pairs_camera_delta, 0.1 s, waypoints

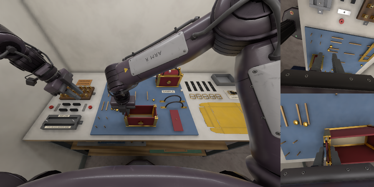R -79 103 535, 0 64 76, 100 0 0, 17. L -302 6 479, 35 58 74, -9 -76 64, 26. Base. Head 0 50. Camera 587, 0 -64 -77

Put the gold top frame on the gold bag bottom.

R: position x=+0 y=-2 z=-3 rotation rx=+0.2 ry=+0.2 rz=+0.4 | L: position x=+0 y=+0 z=+0 | base forward=+0 left=+0 turn_left=+0.0
